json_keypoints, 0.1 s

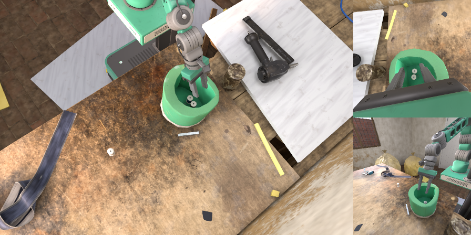R 147 552 232, -4 40 -91, 99 17 3, 48. Camera 605 836 1323, -26 -21 -94, -79 61 8
{"arm": {"points": [152.2, 503.4, 341.2, 113.7, 546.3, 230.7, 180.5, 557.6, 232.5]}}

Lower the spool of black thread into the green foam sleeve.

{"arm": {"points": [149.7, 483.0, 382.0, 111.1, 531.5, 273.8, 177.9, 543.3, 276.5]}}
